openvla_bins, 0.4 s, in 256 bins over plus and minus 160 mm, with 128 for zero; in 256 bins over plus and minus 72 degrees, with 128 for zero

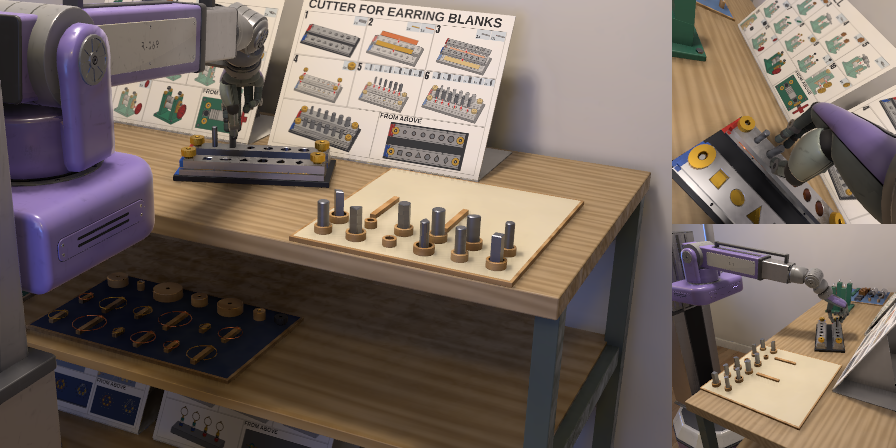R -182 -171 1928, -2 93 38, -13 -38 92, 22, tips 15 29 122, 24 66 123, 6 67 123, -8 31 78, -18 32 71. Base. Camera 626, 1 -93 -37

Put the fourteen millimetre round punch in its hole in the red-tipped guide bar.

143 111 107 128 127 127 61 128 128 128 128 128 128 128 128 128 128 128 128 128 128 128 128 128 128
